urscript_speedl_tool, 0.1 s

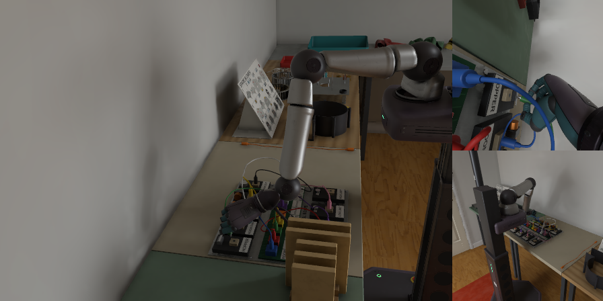R -53 820 1071, -56 69 47, -71 -9 -70, 2, tips 18 34 106, 18 57 108, 7 45 63, -11 43 56, -22 42 51. Base. Camera 885, -3 46 89, 100 6 0

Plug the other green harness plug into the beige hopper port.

speedl(in_tool([0.003, -0.003, 0.002, 0.00, 0.00, 0.00]), a=5)
rq_move(255)
set_thumb([0.000, -0.010, 0.000])
set_index([0.000, 0.010, 0.000])
set_middle([0.000, 0.001, 0.010])
set_ring([0.000, 0.000, 0.000])
set_little([0.000, 0.000, 0.000])
set_base([0.000, 0.000, 0.00])
